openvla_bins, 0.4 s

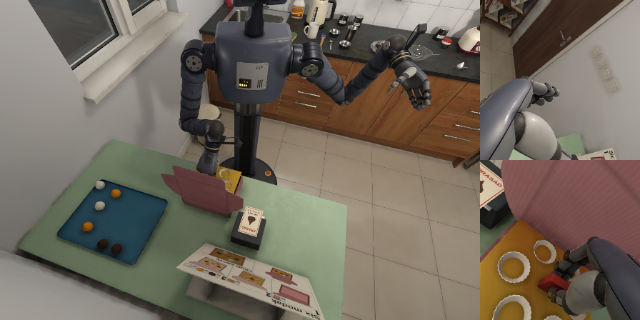R -117 78 981, -2 58 81, -31 77 -56, 8, tips 15 35 124, 23 58 125, 6 58 125, -10 42 56, -22 42 51. L 557 -216 748, -52 78 -36, -84 -53 6, 96, tips 15 12 123, 21 -106 124, 4 -106 125, -13 -107 122, -28 -104 102. Base. Camera 970, 2 -59 -81

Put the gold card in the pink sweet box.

126 133 128 132 139 122 0 128 128 128 128 128 128 128 128 128 128 128 128 128 128 128 128 128 128 128 128 128 255 128 128 128 128 128 128 128 128 128 128 128 128 128 128 128 128 128 128
